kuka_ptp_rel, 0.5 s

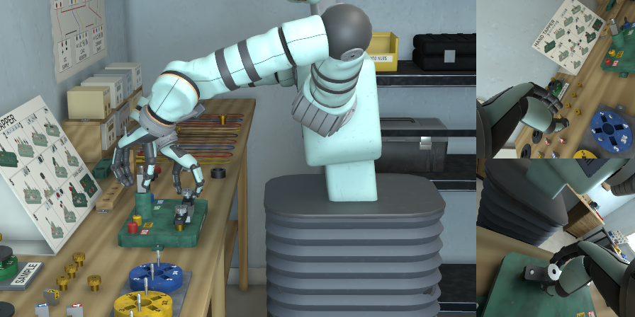R joints 86 31 -80 92 144 -83 -54, 361 35 68, 0 0 -100, -84 54 0, 33, tips 12 16 104, 20 62 105, 5 62 105. L joints 38 129 -46 114 148 -39 -17, 398 451 217, 0 0 -100, -94 34 0, 19, tips 13 -23 105, 20 -55 105, 5 -55 105. Torso joints 255. Base. Camera 133 1800 617, 6 -96 -26, -100 -6 -1

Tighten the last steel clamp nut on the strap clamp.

R: PTP_REL {A1 3.49, A2 -10.06, A3 -1.13, A4 -11.22, A5 12.28, A6 -27.14, A7 -16.80}
R: GRIP(33.9)
L: PTP_REL {A1 -0.25, A2 0.12, A3 0.46, A4 0.26, A5 -0.32, A6 0.09, A7 0.51}
